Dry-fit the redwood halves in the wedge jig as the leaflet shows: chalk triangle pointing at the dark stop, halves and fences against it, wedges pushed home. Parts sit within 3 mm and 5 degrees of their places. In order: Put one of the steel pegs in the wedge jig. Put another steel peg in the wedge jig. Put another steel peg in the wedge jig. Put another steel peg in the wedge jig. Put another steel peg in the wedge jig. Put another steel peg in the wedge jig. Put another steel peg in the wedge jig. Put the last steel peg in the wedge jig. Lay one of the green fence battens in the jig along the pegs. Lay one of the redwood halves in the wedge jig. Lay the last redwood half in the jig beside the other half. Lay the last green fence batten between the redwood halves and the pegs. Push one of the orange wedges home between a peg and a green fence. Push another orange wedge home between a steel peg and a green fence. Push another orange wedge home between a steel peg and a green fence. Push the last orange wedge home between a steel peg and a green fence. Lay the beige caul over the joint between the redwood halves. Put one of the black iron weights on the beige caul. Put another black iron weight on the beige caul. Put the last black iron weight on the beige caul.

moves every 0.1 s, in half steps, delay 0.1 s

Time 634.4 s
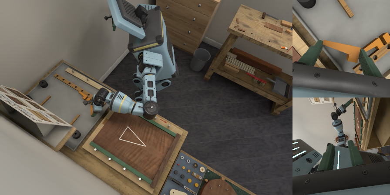C561 R454757551501500400500600500031e512796638 L430790379459591492481500598079e527746364

B500497522
L501500503 B500495532
B499494541
B499492550
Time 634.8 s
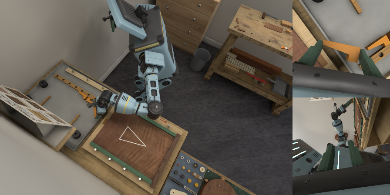C561 R451757546509500400500600500031e500796637 L440790373460591489474500597079e541746366

B500491559
B500490566
B500490571
B499489574
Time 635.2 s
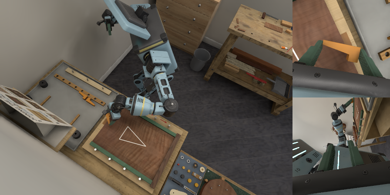C561 R446758534527500404500600500031e476796632 L468790362462591482456500590079e569746374

B499489576
B500488578
B500488578
B500489575
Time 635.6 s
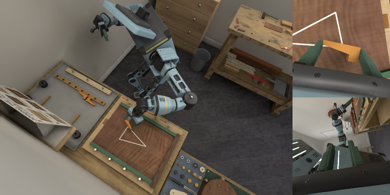C561 R443757517549500413500600500031e449796619 L505790355468591473436500577079e601746391

B500490572
B500490567
B499491561
B499492553
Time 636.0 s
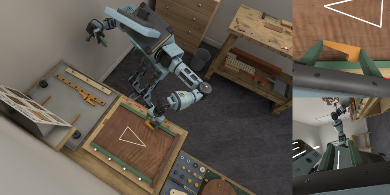C561 R443757502567500425500600500031e428796603 L539790356474591467421500562079e624746412

B500493545
B500495536
B500496525
B500498515
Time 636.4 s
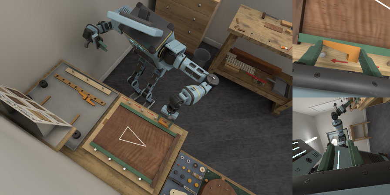C561 R445758492576500435500600500031e418796593 L559790361479591464414500551079e635746425

hold
hold
hold
hold
